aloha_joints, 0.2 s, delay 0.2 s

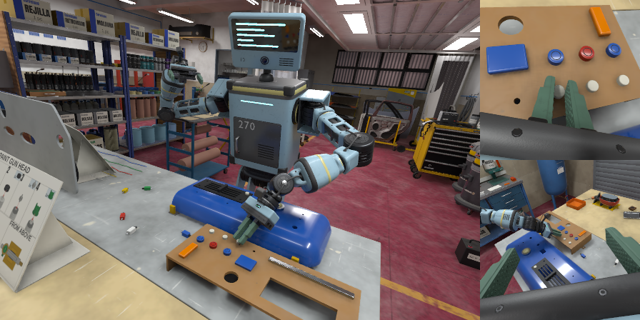R joints 59 61 4 135 -78 71 10, 345 -220 451, 57 77 -29, 81 -58 5, 110. L joints 84 47 -98 90 43 -30 -132, 618 237 24, 69 -27 -67, -37 -93 0, 15. Torso joints 508. Base. Camera 1153 510 479, -83 -46 -33, -50 86 8
[1.469, 0.824, -1.715, 1.562, 0.744, -0.520, -2.297, 0.13, 1.023, 1.060, 0.073, 2.360, -1.360, 1.241, 0.175, 1.00, 0.508, 0.000, 0.000, 0.000]

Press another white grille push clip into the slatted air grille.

[1.581, 0.882, -1.724, 1.691, 0.862, -0.595, -2.357, 0.00, 1.022, 1.061, 0.074, 2.361, -1.360, 1.241, 0.175, 1.00, 0.508, 0.000, 0.000, 0.000]
